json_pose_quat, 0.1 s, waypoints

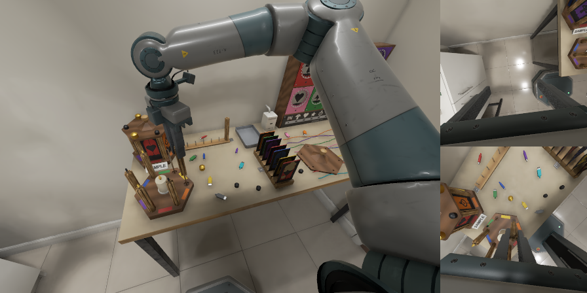R 499 7 196, 0 0 -100, -87 -50 0, 19. L 458 536 295, 0 0 -100, 0 -100 0, 128. Base. Head -16 42. Camera 135 -21 527, 71 -21 -67, -27 -96 0
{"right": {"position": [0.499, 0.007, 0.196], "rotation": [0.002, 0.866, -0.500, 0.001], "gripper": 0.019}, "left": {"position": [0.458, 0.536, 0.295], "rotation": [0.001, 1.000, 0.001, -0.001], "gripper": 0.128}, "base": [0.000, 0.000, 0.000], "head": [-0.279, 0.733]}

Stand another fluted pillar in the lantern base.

{"right": {"position": [0.499, 0.007, 0.164], "rotation": [0.000, 0.865, -0.502, -0.002], "gripper": 0.000}, "left": {"rotation": [0.000, 1.000, 0.001, 0.000]}, "base": [0.000, 0.000, 0.001], "head": [-0.273, 0.733]}
